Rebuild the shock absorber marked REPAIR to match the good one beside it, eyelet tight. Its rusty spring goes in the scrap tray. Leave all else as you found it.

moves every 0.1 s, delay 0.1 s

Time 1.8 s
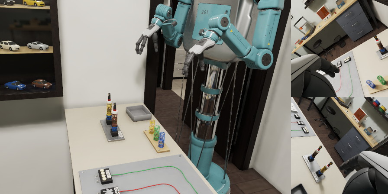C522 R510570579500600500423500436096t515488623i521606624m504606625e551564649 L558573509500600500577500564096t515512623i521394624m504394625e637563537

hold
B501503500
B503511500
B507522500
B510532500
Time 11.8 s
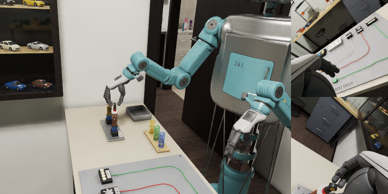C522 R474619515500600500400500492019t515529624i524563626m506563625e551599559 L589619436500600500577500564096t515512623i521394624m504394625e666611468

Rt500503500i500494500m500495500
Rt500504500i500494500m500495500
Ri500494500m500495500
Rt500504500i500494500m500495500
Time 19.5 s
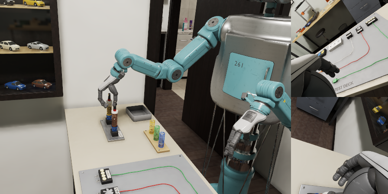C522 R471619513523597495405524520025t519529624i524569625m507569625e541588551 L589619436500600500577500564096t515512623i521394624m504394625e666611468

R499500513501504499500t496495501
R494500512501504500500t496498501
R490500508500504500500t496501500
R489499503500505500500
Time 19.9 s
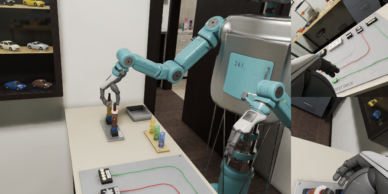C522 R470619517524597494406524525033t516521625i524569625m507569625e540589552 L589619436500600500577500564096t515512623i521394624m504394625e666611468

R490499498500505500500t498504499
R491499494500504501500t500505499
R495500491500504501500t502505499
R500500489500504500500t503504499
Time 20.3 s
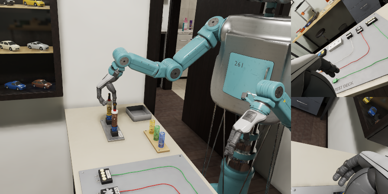C522 R466619517523597492408524532031t511523625i524569625m507569625e538585550 L589619436500600500577500564096t515512623i521394624m504394625e666611468

R505501490500504500500t504502500
R509500492500504500500
R512500497500504500500t503498501
R512501502500504500500t502496501
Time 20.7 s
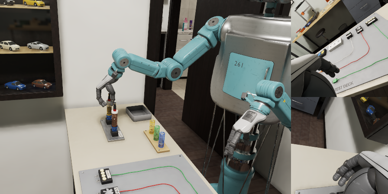C522 R467619513522597491410524537024t515530623i524569625m507569625e538585547 L589619436500600500577500564096t515512623i521394624m504394625e666611468

R511501506500504499500t500494501
R508500510500505500500t498494501
R503500513500505500500t496495501
R499500513500504500500t495497500
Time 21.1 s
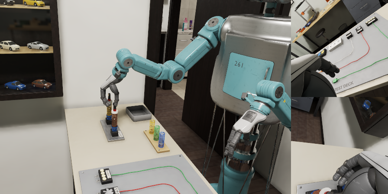C522 R472619515522597489413524543028t519526624i524569625m507569625e541588548 L589619436500600500577500564096t515512623i521394624m504394625e666611468

R502500510
R507500505501501501500t497502499
R508498497503500506500t499503500
R507497489506500511500t501502500
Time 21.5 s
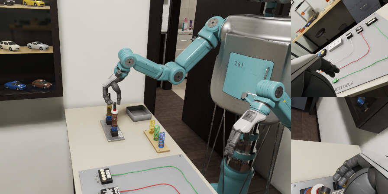C522 R473619519521597489415523546031t514523625i524569625m507569625e543590550 L589619436500600500577500564096t515512623i521394624m504394625e666611468

R505497486507500514500t501502500
R502498486507499514500
R502504491504499509500
R502510496501500503500
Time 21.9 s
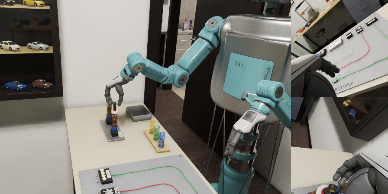C522 R474618514503600499412503547029t515525625i524569625m507569625e547593549 L589619436500600500577500564096t515512623i521394624m504394625e666611468

R501509499
hold
hold
hold
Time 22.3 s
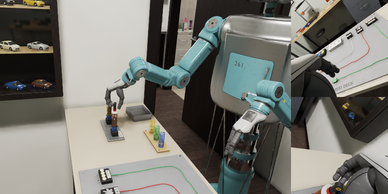C522 R474621513500600500412500547029t515525624i524569625m507569625e548594549 L589619436500600500577500564096t515512623i521394624m504394625e666611468

Rt500505500i500495500m500495500
hold
Rt500505500i500495500m500494500
Rt500505500i500495500m500494500
Rt500504500i500495500m500494500
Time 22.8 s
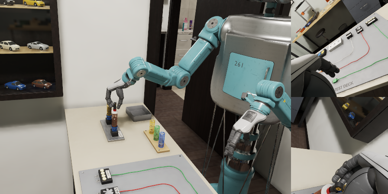C522 R474621513500600500412500547018t515530624i524563625m507563626e548594549 L589619436500600500577500564096t515512623i521394624m504394625e666611468

Rt500505500i500495500m500494500
Rt500505500i500494500m500494500
Rt500505500i500494500m500494500
Rt500500499i500494500m500499499
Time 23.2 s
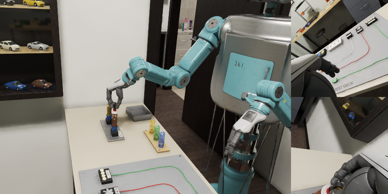C522 R474621513500600500412500547007t515535625i524557626m507556626e548594549 L589619436500600500577500564096t515512623i521394624m504394625e666611468

Rt500503499i499498499m500497498
Rt501508497i499498498m499496497
Rt501510497i499497498m499495498
R500499500500488500500
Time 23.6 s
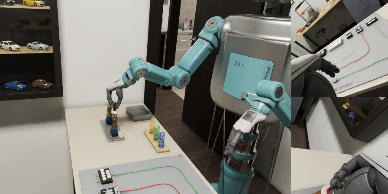C522 R474621513500600500412500547005t515536624i524555625m506555625e548594549 L589619436500600500577500564096t515512623i521394624m504394625e666611468

R500499500500466500500i499496499
R500498501500450500500t500508498
R500497501500445500500
R500497501499445500500t500509497i498495498m500495498e486494546
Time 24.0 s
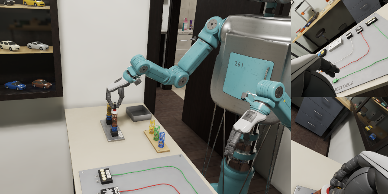C522 R475621513501600501400501497004t516536624i525556626m506555626e549597559 L589619436500600500577500564096t515512623i521394624m504394625e666611468

R499496501499445500500t500510497i498494498
R499497501499457500500
R499498501499478500500m500494497
R500499500
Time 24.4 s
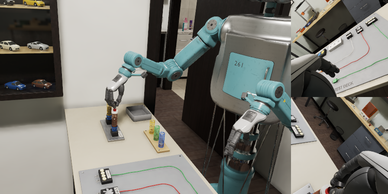C522 R474620514500600500424500434004t515537624i524555626m506555626e543593575 L589619436500600500577500564096t515512623i521394624m504394625e666611468

Rt500509497i499495498m500495497
Rt500507498i499496498m500496498
R502495502
R505484506500502500500
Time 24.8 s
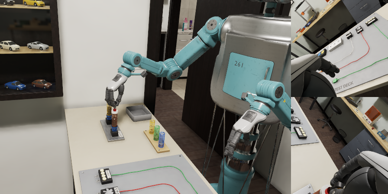C522 R474619514500600500426500433004t515536624i524555625m507555625e543593576 L589619436500600500577500564096t515512623i521394624m504394625e666611468

R513490514500504500500i499497499
R522511524500507499500
R527531529500509499500t501509497i499496499
R527539529500509500500
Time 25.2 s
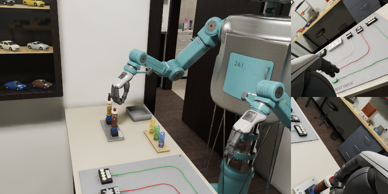C522 R482620521500600500421500439004t515536624i524555625m507555625e547595582 L589619436500600500577500564096t515512623i521394624m504394625e666611468

R525544526500508500500
R521548522500506500500
R515550516501505500500
R511552511501503500500
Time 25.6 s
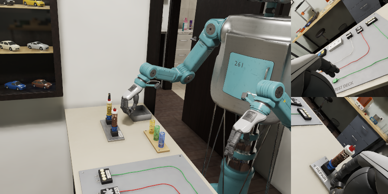C522 R492639531500600500415500448004t515537624i524555625m507555626e563602592 L589619436500600500577500564096t515512623i521394624m504394625e666611468

R507547507500502500500
R503536504
R501522501t501509497i499495498m499495498
R500509500
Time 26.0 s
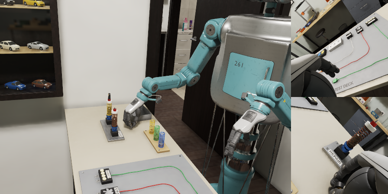C522 R494657533500600500413500450004t515537624i524555625m507555626e571605592 L589619436500600500577500564096t515512623i521394624m504394625e666611468

R500502499
Rt501507498i499497499
hold
R500500500500499500500t500504499i499498499m500498499
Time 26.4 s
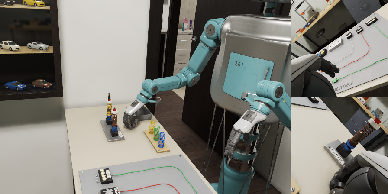C522 R494658533500600500414500450004t515537624i524555625m506555626e571605592 L589619436500600500577500564096t515512623i521394624m504394625e666611468

R500500500500498500500t500501500i500499500m500501500
Rt500499500i500501500
Rt500499500i500501500m500502500
Rt500498500i500502500m500502500
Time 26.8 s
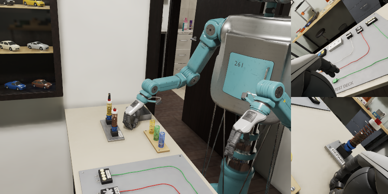C522 R494658533500600500414500448007t515535624i524557625m506557626e570605592 L589619436500600500577500564096t515512623i521394624m504394625e666611468

Rt500497500i500503500m500503500
Rt500492500i500509500m500510500
Rt501487500i500514500m500514500
Rt501487500i500514500m500514500
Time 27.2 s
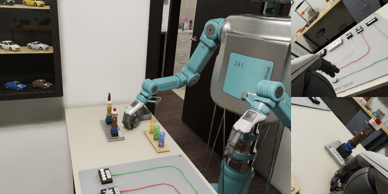C522 R494658533500600500414500448019t514529624i524563625m506564626e570605592 L589619436500600500577500564096t515512623i521394624m504394625e666611468

hold
R500493500
R500481500t500499500
R499467499
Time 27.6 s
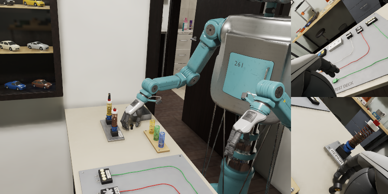C522 R494654533500600500414500448041t515519624i524574625m506575626e570604593 L589619436500600500577500564096t515512623i521394624m504394625e666611468

R497456497
R494450494500501500500
R490449490500502500500
R486452485500503499500
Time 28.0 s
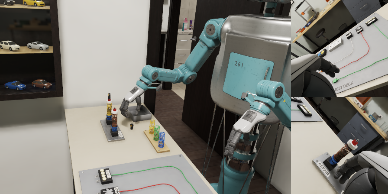C522 R492634531500600500414500450041t515519624i524574625m506575626e564602593 L589619436500600500577500564096t515512623i521394624m504394625e666611468

R481456479500504499500e470493471
R475463473501505500500
R471470469500507500500
R472486470500507500500
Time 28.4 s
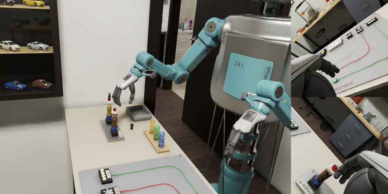C522 R483619522500600500411500455041t515519624i524574625m506575626e553599583 L589619436500600500577500564096t515512623i521394624m504394625e666611468

R478509475500505500500
R486523484500503501500
R494527494
R499521499
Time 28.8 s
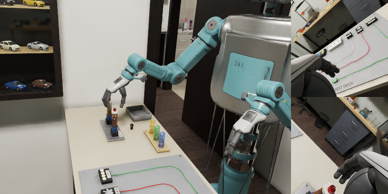C522 R474624514500600500408501461041t515519624i524574625m506575626e547597571 L589619436500600500577500564096t515512623i521394624m504394625e666611468

hold
R500503500
hold
hold
Rt500506500i500495500m500494500
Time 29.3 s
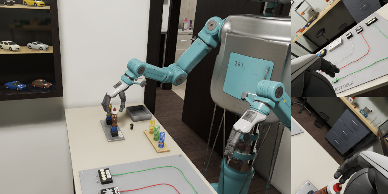C522 R474627514500600500408500461041t515519624i524574625m506575626e548597571 L589619436500600500577500564096t515512623i521394624m504394625e666611468

hold
Rt500505500i500495500m500494500
Rt500504500i500494500m500494500
Rt500504500i500495500m500494500
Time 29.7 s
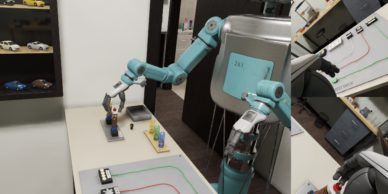C522 R474627514500600500408500461029t515525624i524569626m506568626e548597571 L589619436500600500577500564096t515512623i521394624m504394625e666611468

Rt500504500i500494500m500494500
Rt500501500i500499500m500498499
Rt500505498i499498499m500498498
Rt500510498i499496499m500496498
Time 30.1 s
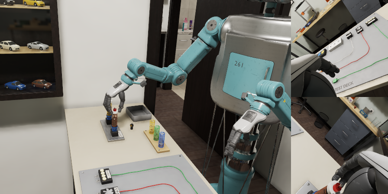C522 R474627514500600500408500461024t515526625i524565626m506564626e548597571 L589619436500600500577500564096t515512623i521394624m504394625e666611468

Rt501512497i499495498m500495498
R500494500t501510497
R500485500t501511497i499494498m500494498
R500476500
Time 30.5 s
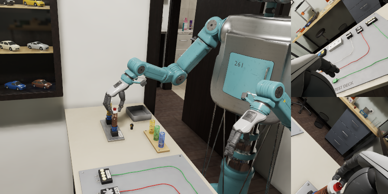C522 R474625514500600500408500461022t516528624i524565625m506564625e548597571 L589619436500600500577500564096t515512623i521394624m504394625e666611468

R501472499t500510498
R504478490
R510492476
R515509466
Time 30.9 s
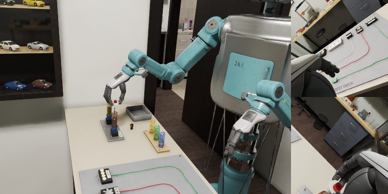C522 R475616511500600500408500461022t515527624i524565625m506564625e545595569 L589619436500600500577500564096t515512623i521394624m504394625e666611468

R516524464
R514534467
R512540472
R510544478
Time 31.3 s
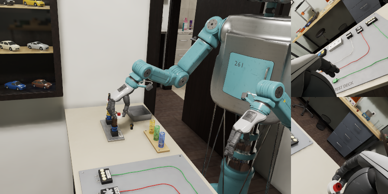C522 R481627496500600500408500461022t515527624i524565625m506564625e548597560 L589619436500600500577500564096t515512623i521394624m504394625e666611468

R508547483
R506548488e505502495
R504547493e500500499
R501540497e500500498
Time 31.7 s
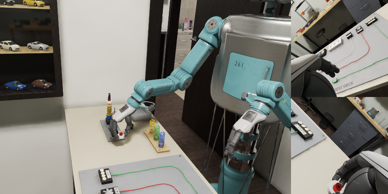C522 R484647489500600501408500461022t515527624i524565625m506564625e553599555 L589619436500600500577500564096t515512623i521394624m504394625e666611468

R501530499
R500518499
R500508500
hold
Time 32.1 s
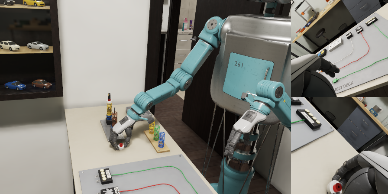C522 R484658488500600500408500461022t515527624i524565625m506564625e553599554 L589619436500600500577500564096t515512623i521394624m504394625e666611468

hold
R500500501500499500500t500506499i500497500m500498500
R500500501500498500500t500499500i500499500m500499500
R500500500i500501500m500501500
Rt500499500i500502500m500502500
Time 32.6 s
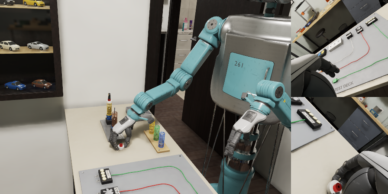C522 R484658489500600500408500460023t515526624i524565626m506564626e553599554 L589619436500600500577500564096t515512623i521394624m504394625e666611468

Rt500498500i500503500m500503500
Rt500497500i500503500m500503500
Rt500495500i500505500m500508500
R500498500i500505500
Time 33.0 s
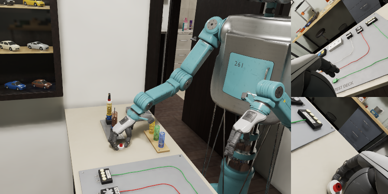C522 R484658489500600500408500460029t515524624i524568625m506567626e553599554 L589619436500600500577500564096t515512623i521394624m504394625e666611468

R500487500
R499474502m500501500
R497462506
R495455510
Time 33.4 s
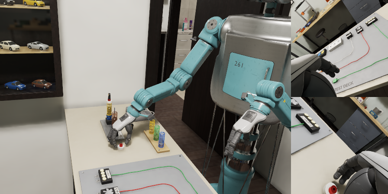C522 R484653489500600500408500460038t515520624i524573625m506574626e552599556 L589619436500600500577500564096t515512623i521394624m504394625e666611468

R492455518
R489458526
R486465533500501499500
R484472537
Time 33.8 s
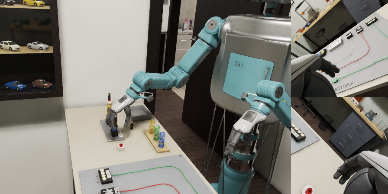C522 R481634496500600500408500460038t515520624i524573625m506573626e549598562 L589619436500600500577500564096t515512623i521394624m504394625e666611468

R483484537500501500500
R485495533
R491509521
R497517507
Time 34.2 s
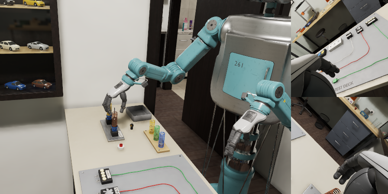C522 R475627513500600500408500461038t515520624i524573625m506573626e546596574 L589619436500600500577500564096t515512623i521394624m504394625e666611468

R500514501
hold
hold
hold
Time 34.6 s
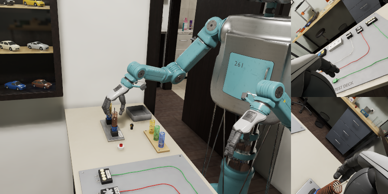C522 R474631514500600500408500461038t515520624i524573625m506573626e547597574 L589619436500600500577500564096t515512623i521394624m504394625e666611468

R500500499t500506500i500495500m500494500
hold
Rt500505500i500495500m500494500
Rt500504500i500495500m500494500
Rt500504500i500495500m500494500
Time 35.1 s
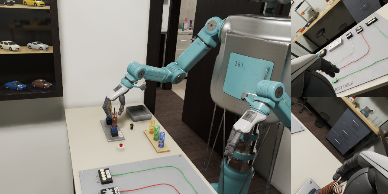C522 R474631514500600500408500461027t515526624i524568625m506567626e547597574 L589619436500600500577500564096t515512623i521394624m504394625e666611468

Rt500504500i500494500m500494500
Rt499500500i500494500m500499500
Rt500503499i499498499m500498498
Rt501508498i499498499m500496498
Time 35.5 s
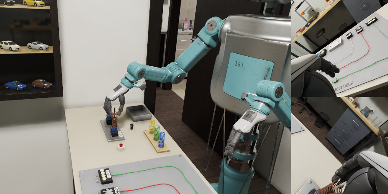C522 R474631514500600500408500461021t515527625i525563626m506563626e547597574 L589619436500600500577500564096t515512623i521394624m504394625e666611468

Rt501509498
R500494500i499497499
R500484500i499496499m500496499
R500475500
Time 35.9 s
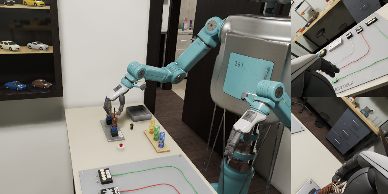C522 R474629514500600500408500461020t515529624i524564626m506562626e546596574 L589619436500600500577500564096t515512623i521394624m504394625e666611468

R500471500t501508498
R500470500
R500470500
R500470500i499495499m500495498
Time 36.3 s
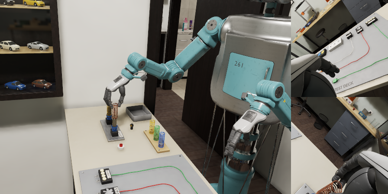C522 R474619514500600500408500461019t515529624i524564626m506562626e544594574 L589619436500600500577500564096t515512623i521394624m504394625e666611468

R500468501t500509498
R504466509502502500500
R510467523504503501500e492491513
R516478535506504502500t500510498
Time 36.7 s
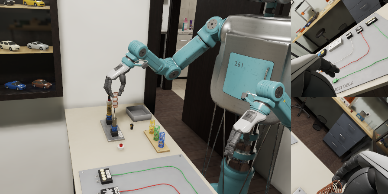C522 R475605515500600501407500462019t515529624i524563626m506562626e540590573 L589619436500600500577500564096t515512623i521394624m504394625e666611468

R520496544508505502500t501511497i499494498m500495498
R521509547509506502500
R521513548509505502500
R522514549509505502500
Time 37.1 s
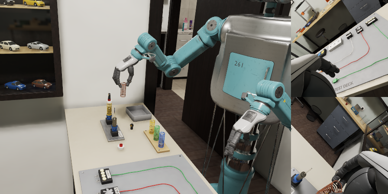C522 R483601532497599511405500469019t515529624i524563626m507562626e543591586 L589619436500600500577500564096t515512623i521394624m504394625e666611468

R522514549509506502500
R521514548509506502500
R521515547508506502500
R520520545508505502500
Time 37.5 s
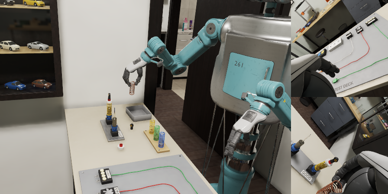C522 R493607553495597524403501477019t515529624i524563626m507562626e554592602 L589619436500600500577500564096t515512623i521394624m504394625e666611468

R519527542508505502500
R516536534507504501500
R512544525505503501500
R507544517503502501500
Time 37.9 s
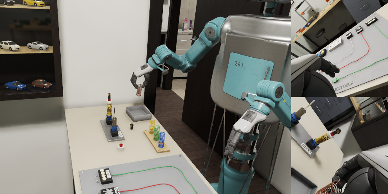C522 R502618571495594534401501484019t515529624i524563626m507562626e570592615 L589619436500600500577500564096t515512623i521394624m504394625e666611468

R504537509
R502525503
R500511500
R500502499
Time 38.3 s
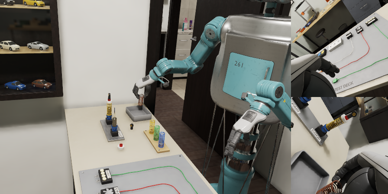C522 R504633576495593537401500485019t515529624i524563626m507562626e579594616 L589619436500600500577500564096t515512623i521394624m504394625e666611468

hold
hold
R501511499e500500500
R501522499
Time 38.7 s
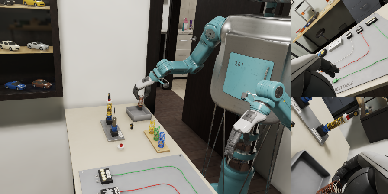C522 R504634576495593537401500485019t515529624i524563626m507562626e579594616 L589619436500600500577500564096t515512623i521394624m504394625e666611468

R501525500
R501523498
R501515493
R502509487499500500500
